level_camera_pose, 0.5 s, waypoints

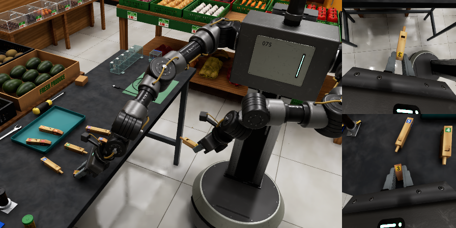R -266 826 747, -68 73 1, 1 0 100, 18. L 152 727 802, -43 82 38, 66 0 75, 17. Camera 843, 4 59 81, 100 -7 0
R434707437432573501501500600018 L538682451457582538566500575017

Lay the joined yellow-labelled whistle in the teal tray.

R438695439433573490485500599000 L538682450457582538566500575000
